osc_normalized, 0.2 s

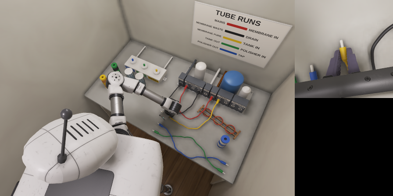R 578 -118 835, 20 36 -91, 87 -50 -1, 15. Base. Camera 105 -271 1993, 43 22 -87, 20 -97 -15

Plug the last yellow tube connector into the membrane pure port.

[0.000, 0.000, 0.000, 0.000, 0.000, 0.000, 1.00, 0.000, 0.000, 0.000]
